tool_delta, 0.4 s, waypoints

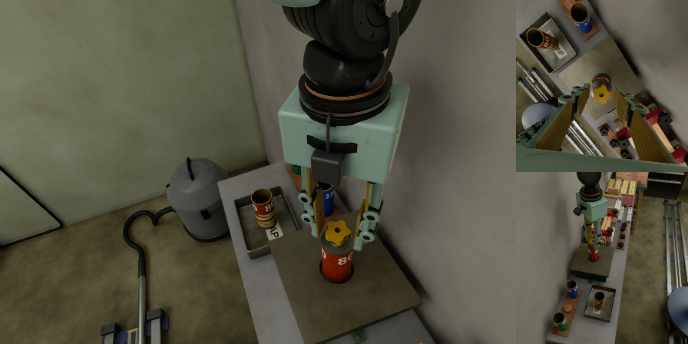R 59 416 272, 0 100 0, 89 0 -46, 55. Base. Camera 659, -12 70 70, 99 17 0

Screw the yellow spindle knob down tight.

R499500488500500500500 B500500500
